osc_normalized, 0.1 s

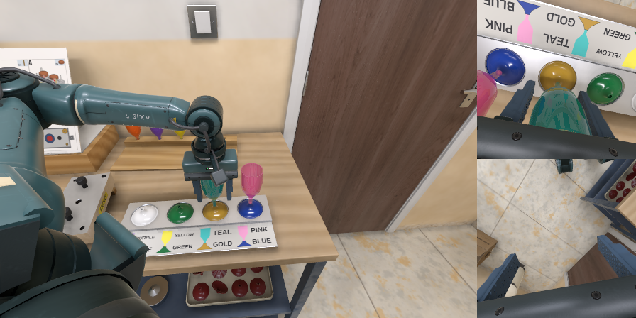R 375 -249 332, 0 0 -100, 0 100 0, 110. L 349 290 73, 1 0 -100, -63 78 0, 59. Base. Head 35 38. Camera 98 47 451, 65 45 -61, 57 -82 0

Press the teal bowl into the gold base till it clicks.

[0.000, 0.000, 0.000, 0.000, 0.000, 0.000, -1.00, 0.000, -0.001, 0.031, 0.006, -0.004, -0.002, -0.21, 0.000, 0.000, 0.000, 0.000, 0.000]
